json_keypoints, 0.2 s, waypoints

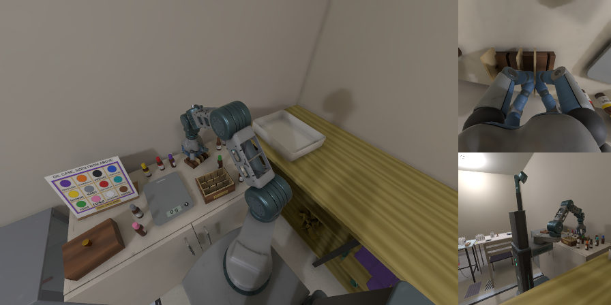R 630 -100 55, 17 4 -98, 50 86 12, 4, tips 0 -11 157, 12 0 156, 0 12 157, -12 0 156. Base. Camera 5 114 712, 56 -42 -71, -60 -80 0
{"arm": {"points": [609.8, -104.7, 172.9, 624.3, -109.9, 53.3, 636.2, -89.6, 56.2], "thumb": [0.0, -11.1, 156.5], "index": [11.8, 0.0, 156.4], "middle": [0.0, 11.7, 156.7], "ring": [-11.6, 0.0, 156.2]}, "base": [0.0, 0.0, 0.000]}

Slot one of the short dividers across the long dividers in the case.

{"arm": {"points": [609.7, -104.8, 175.5, 625.2, -108.4, 56.1, 635.3, -91.3, 58.6], "thumb": [0.0, 14.5, 138.2], "index": [-25.4, 0.0, 126.1], "middle": [0.0, -25.4, 126.3], "ring": [24.4, 0.0, 126.8]}, "base": [0.1, 0.0, 0.000]}
